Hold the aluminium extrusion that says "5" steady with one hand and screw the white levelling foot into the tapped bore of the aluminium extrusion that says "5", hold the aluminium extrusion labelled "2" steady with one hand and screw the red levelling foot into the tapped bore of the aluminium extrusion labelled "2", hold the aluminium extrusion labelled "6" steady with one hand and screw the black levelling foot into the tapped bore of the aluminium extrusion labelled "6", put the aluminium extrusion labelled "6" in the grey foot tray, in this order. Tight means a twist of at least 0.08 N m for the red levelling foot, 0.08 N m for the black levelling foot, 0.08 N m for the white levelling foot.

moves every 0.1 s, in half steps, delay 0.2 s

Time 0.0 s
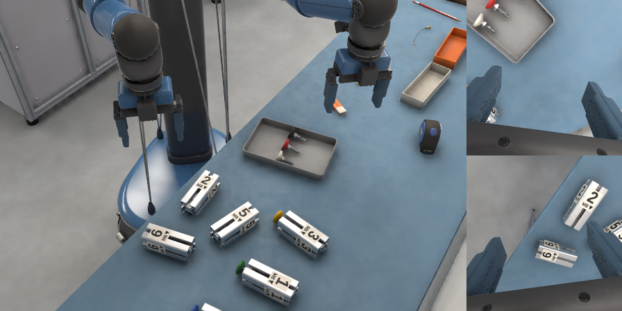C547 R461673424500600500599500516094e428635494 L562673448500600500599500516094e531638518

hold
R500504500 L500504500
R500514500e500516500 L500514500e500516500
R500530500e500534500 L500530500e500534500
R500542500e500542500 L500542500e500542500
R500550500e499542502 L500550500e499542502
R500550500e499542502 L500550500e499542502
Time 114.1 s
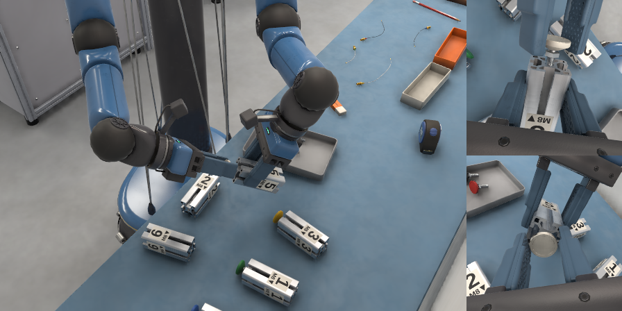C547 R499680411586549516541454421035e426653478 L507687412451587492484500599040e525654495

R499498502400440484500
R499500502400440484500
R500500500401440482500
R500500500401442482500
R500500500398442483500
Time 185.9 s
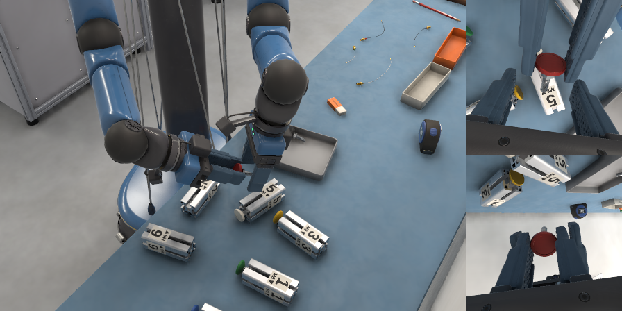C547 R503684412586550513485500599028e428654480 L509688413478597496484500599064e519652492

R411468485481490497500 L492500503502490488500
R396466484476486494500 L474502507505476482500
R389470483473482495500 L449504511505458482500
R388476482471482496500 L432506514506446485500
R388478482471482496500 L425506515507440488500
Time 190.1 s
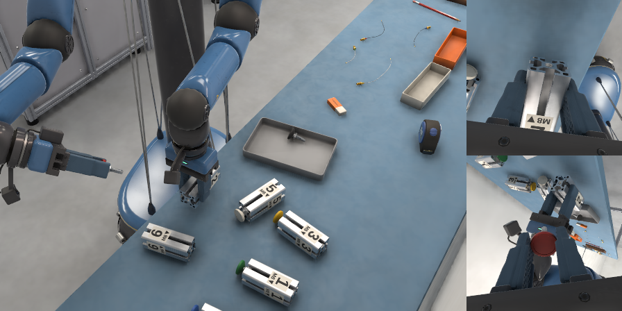C547 R442671402585550514458552574028e403650473 L479707417500600499413500550040e502652494

R514498503 L557456490486548513500
R542496506 L565478489485552515500
R570496512 L565488489484554517500
R597496517 L564492491485554519500
R612498518 L558492492488552523500
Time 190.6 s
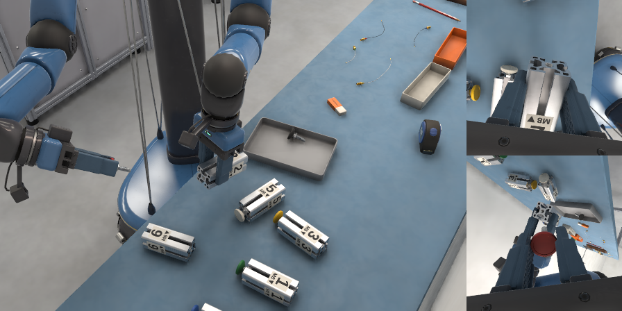C547 R445670403585550513458552574028e405651473 L490690415489599491434500575040e509654496

R619506519 L551492493489548526500
R614512519 L539492495491538527500
R603520518 L526494498493528526500
R587524514 L514494499494518520500
R568524513 L504494500497510514500
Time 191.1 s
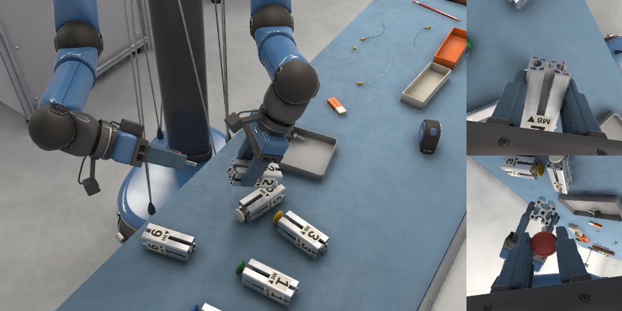C547 R479672408585550514457552574028e417654478 L506688413460591491477499597040e521655495

R545518510498500499500 L499496502498504508500
R522512505
R511506501 L499500502500500500500
hold
R500498500 L500498500
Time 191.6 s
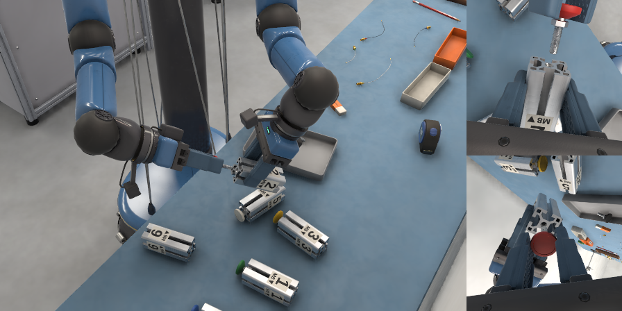C547 R493677410586550514457553573028e424655480 L507687413451587492483500599040e525654495

hold
hold
R502502501501498498500
R505506503
R508506502
R508504502
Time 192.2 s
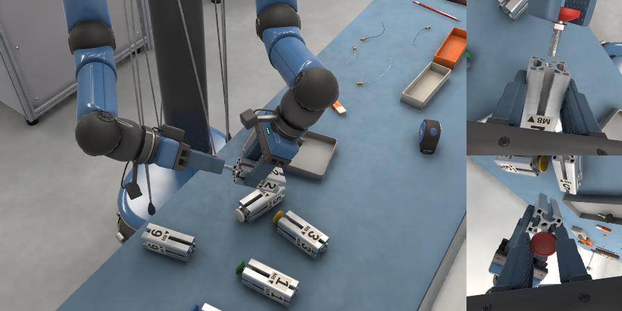C547 R493677410586550514457553573028e424654479 L507687412451587492483500599040e525654495

R505502503
R505502503
hold
R504500502506504501500
R502500501539522507500
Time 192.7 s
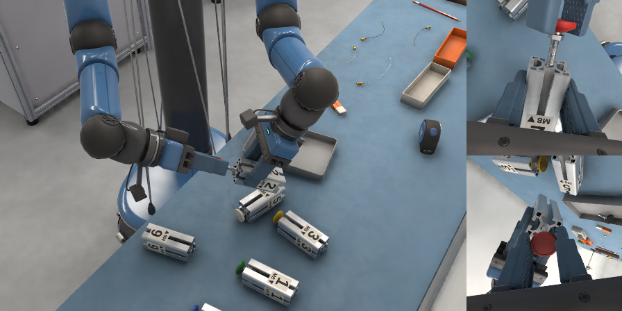C547 R495679410586549514457553573028e425654479 L507687412451587492483500599040e525654495

R502500501575542512500
R501500503589552515500
R499500502591552516500
R499500502591552516500
R502500501591554516500
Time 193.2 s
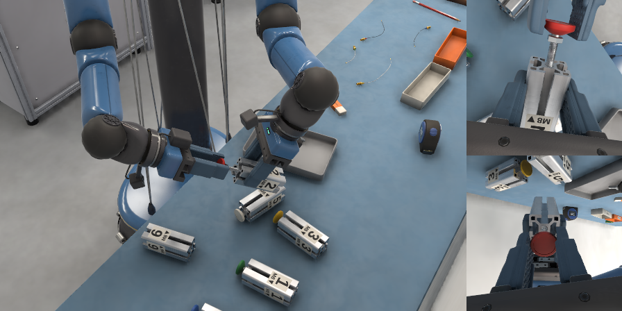C547 R495679410586549514479509597028e425654480 L507687412451587492483500599040e525654495

R502500501592554514500
R502500501592552514500
R500498500591552516500
R500498500593554517500
R501500503593554517500
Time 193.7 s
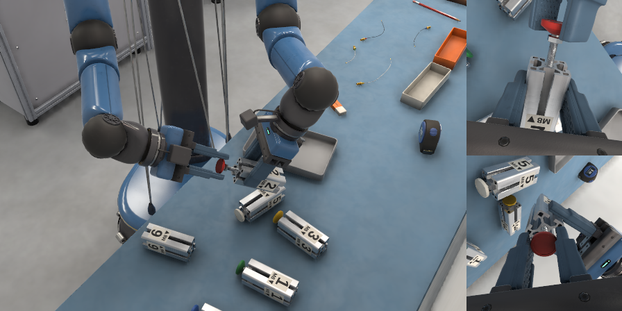C547 R495679411586549514529431566028e425655480 L507687412451587492483500599040e525654495

R501500503591554516500
R502500501591554516500
R502500501591554516500 L500498500500500500500
R500500500591554516500
R500500500591554516500
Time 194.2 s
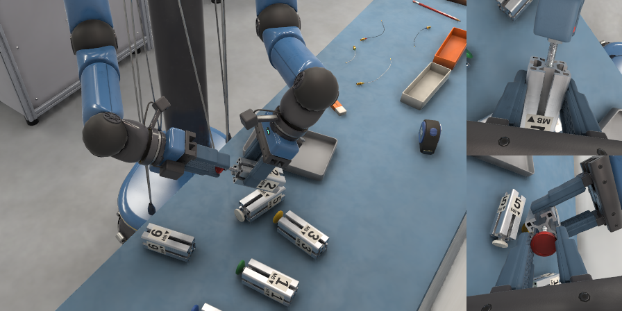C547 R495679411585550513552417481028e425655480 L507687413451587492484500599040e525654495

R500500500591554516500
R502500501591554516500
R502500501591554516500
R502500501591554516500
R499500502591554516500
